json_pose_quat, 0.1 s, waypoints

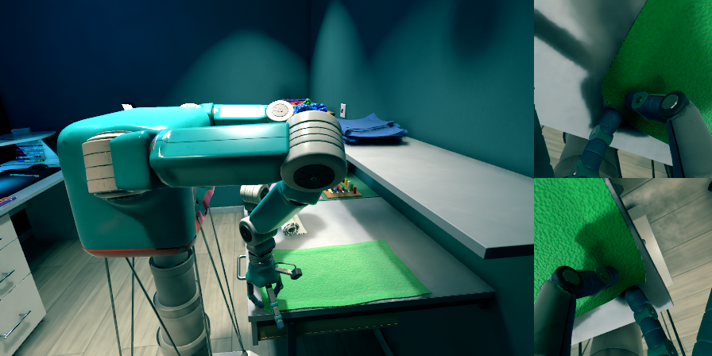R 278 -158 764, 4 0 -100, -95 -32 -4, 12, tips 0 -14 123, 96 0 109, 0 12 124, -96 0 109. L 272 57 764, 5 -1 -100, 96 -28 5, 9, tips 0 11 123, 95 0 110, 0 -11 124, -96 0 109. Base. Camera 273 -728 1298, 3 94 -33, 100 -5 -3
{"right": {"position": [0.278, -0.158, 0.764], "rotation": [0.013, -0.813, 0.581, -0.018], "gripper": 0.012, "thumb": [0.000, -0.014, 0.123], "index": [0.096, 0.000, 0.109], "middle": [0.000, 0.012, 0.124], "ring": [-0.096, 0.000, 0.109]}, "left": {"position": [0.272, 0.057, 0.764], "rotation": [0.017, 0.801, 0.598, 0.017], "gripper": 0.009, "thumb": [0.000, 0.011, 0.123], "index": [0.095, 0.000, 0.110], "middle": [0.000, -0.011, 0.124], "ring": [-0.096, 0.000, 0.109]}, "base": [0.000, 0.000, 0.000]}

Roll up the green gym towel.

{"right": {"position": [0.277, -0.159, 0.762], "rotation": [0.011, -0.813, 0.582, -0.016], "gripper": 0.000, "thumb": [0.000, -0.016, 0.123], "middle": [0.000, 0.000, 0.125]}, "left": {"position": [0.271, 0.058, 0.762], "rotation": [0.015, 0.801, 0.598, 0.016], "gripper": 0.000, "thumb": [0.000, 0.014, 0.124], "index": [0.096, 0.000, 0.109], "middle": [0.000, 0.000, 0.125], "ring": [-0.095, 0.000, 0.109]}}
